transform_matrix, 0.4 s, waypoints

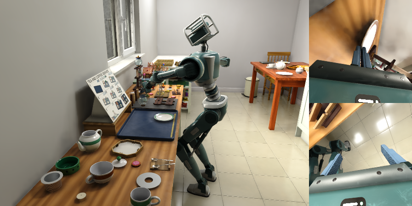R 240 -421 872, 0 0 -100, 0 -100 0, 110. L 667 -114 778, 75 -27 -61, 57 -21 80, 4. Base. Camera -479 1758 1411, 45 -83 -33, -88 -47 -2
right matrix: 1.000 0.000 0.000 0.240 0.000 -1.000 0.001 -0.421 0.000 -0.001 -1.000 0.872; gripper: 0.110
left matrix: 0.343 0.569 0.748 0.667 0.939 -0.208 -0.273 -0.114 0.000 0.796 -0.605 0.778; gripper: 0.004
base: 0.000 0.000 0.000

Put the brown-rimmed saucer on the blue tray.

left matrix: 0.344 0.576 0.742 0.667 0.939 -0.210 -0.272 -0.113 0.000 0.790 -0.613 0.838; gripper: 0.000
